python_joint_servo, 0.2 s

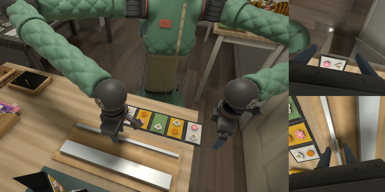R joints 109 46 -113 103 -80 78 -20, 788 -238 45, 0 0 -100, 96 -28 0, 35. L joints 94 40 -93 105 92 -88 -41, 766 121 43, 0 0 -100, 96 -27 0, 110. Torso joints 543. Camera 1097 -152 585, -68 0 -73, -2 100 3
right.servo_j([1.895, 0.805, -1.970, 1.797, -1.393, 1.361, -0.354])
right.gripper.move(0.035)
left.servo_j([1.641, 0.692, -1.630, 1.829, 1.608, -1.535, -0.708])
left.gripper.move(0.110)
torso.move(0.543)

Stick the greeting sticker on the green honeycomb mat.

right.servo_j([1.908, 0.801, -1.987, 1.796, -1.384, 1.351, -0.357])
